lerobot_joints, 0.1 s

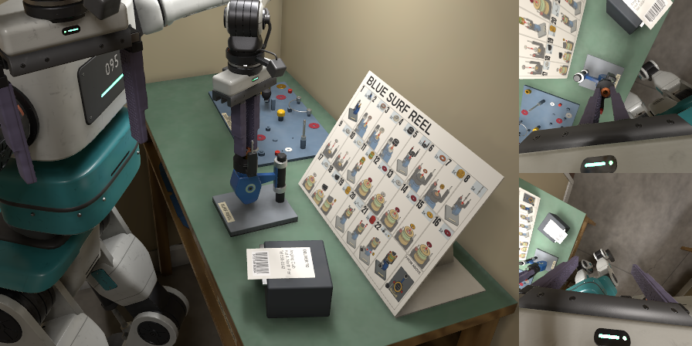R joints 162 62 -108 117 142 -115 101, 243 -278 405, 0 0 -100, -63 -78 0, 128. L joints 100 43 -87 127 101 -93 55, 339 143 170, 0 0 -100, -48 -88 0, 22. Torso joints 324. Base. Camera 552 -786 757, -16 81 -56, 98 20 1
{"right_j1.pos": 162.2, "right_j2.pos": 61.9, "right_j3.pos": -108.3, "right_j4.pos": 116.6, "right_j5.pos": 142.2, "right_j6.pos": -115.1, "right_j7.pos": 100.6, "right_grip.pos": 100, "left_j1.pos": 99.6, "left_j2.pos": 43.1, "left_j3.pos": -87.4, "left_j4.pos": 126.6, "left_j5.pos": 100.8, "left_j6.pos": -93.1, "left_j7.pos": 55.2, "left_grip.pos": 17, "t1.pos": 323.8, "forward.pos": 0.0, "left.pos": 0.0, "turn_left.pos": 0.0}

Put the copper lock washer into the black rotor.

{"right_j1.pos": 162.2, "right_j2.pos": 61.9, "right_j3.pos": -108.3, "right_j4.pos": 116.6, "right_j5.pos": 142.3, "right_j6.pos": -115.1, "right_j7.pos": 100.7, "right_grip.pos": 100, "left_j1.pos": 99.3, "left_j2.pos": 42.7, "left_j3.pos": -87.7, "left_j4.pos": 126.3, "left_j5.pos": 100.7, "left_j6.pos": -93.2, "left_j7.pos": 55.3, "left_grip.pos": 0, "t1.pos": 323.8, "forward.pos": 0.0, "left.pos": 0.0, "turn_left.pos": 0.0}
